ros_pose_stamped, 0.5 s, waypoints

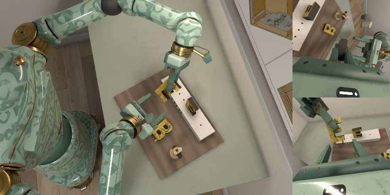R 561 41 236, 50 68 -54, 70 -68 -21, 68. L 612 111 239, -20 -67 -72, -40 -61 68, 17. Base. Camera 568 -231 1090, -4 33 -94, 100 6 -2
right_pose: {position: {x: 0.5607, y: 0.0410, z: 0.2357}, orientation: {x: -0.827, y: -0.292, z: -0.398, w: 0.270}}
right_gripper: {position: 0.0680}
left_pose: {position: {x: 0.6118, y: 0.1114, z: 0.2392}, orientation: {x: 0.898, y: -0.230, z: -0.016, w: 0.376}}
left_gripper: {position: 0.0174}
base: {forward: 0.0000, left: 0.0000, turn_left: 0.000}

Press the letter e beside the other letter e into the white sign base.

right_pose: {position: {x: 0.5628, y: -0.0187, z: 0.0881}, orientation: {x: -0.910, y: -0.344, z: -0.213, w: 0.090}}
left_pose: {position: {x: 0.6493, y: 0.1455, z: 0.1731}, orientation: {x: 0.886, y: -0.400, z: 0.140, w: 0.188}}
left_gripper: {position: 0.0084}
base: {forward: 0.0000, left: 0.0001, turn_left: 0.000}
